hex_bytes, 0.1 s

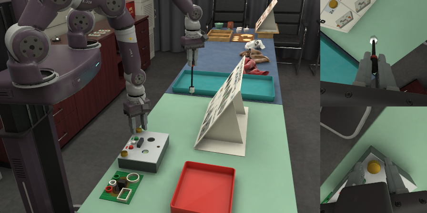R -103 584 979, 0 100 0, 82 0 57, 40. L 136 414 1269, 0 100 0, -95 0 -31, 13. Base. Camera 1451, -1 45 89, 100 3 0

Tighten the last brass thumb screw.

80080280580680351E91D800800800800800800FFF800800800
